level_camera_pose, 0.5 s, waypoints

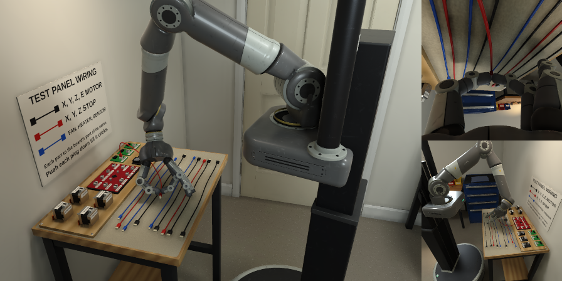R -173 657 908, 11 87 -48, 99 -9 7, 0, tips 0 -13 158, 30 102 174, 0 10 160, -30 94 176. Base. Camera 694, 0 45 89, 100 1 0
R457664477511587452599491507000t500500500i500500500m500500500r500500500 B500500500

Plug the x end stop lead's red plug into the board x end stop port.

R456661487503596474595505530000t500509494i500498501m500486491
